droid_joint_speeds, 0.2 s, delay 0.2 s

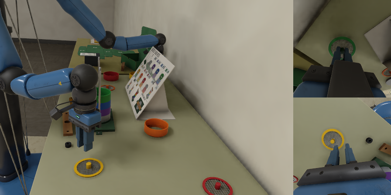R joints 9 19 92 0 -112 -79, 538 -289 65, 0 0 -100, -94 34 0, 22. L joints 39 38 61 0 -98 -61, 522 578 58, 0 0 -100, -37 -93 0, 14. Torso joints 630. Base. Camera 886 -856 513, -25 89 -38, 95 31 9

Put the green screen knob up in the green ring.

[0.01, 0.00, 0.01, 0.00, 0.00, 0.00, 0.76, 0.00, -0.01, 0.03, 0.00, -0.01, 0.00, 1.00, 0.000, 0.000, 0.000, 0.00]
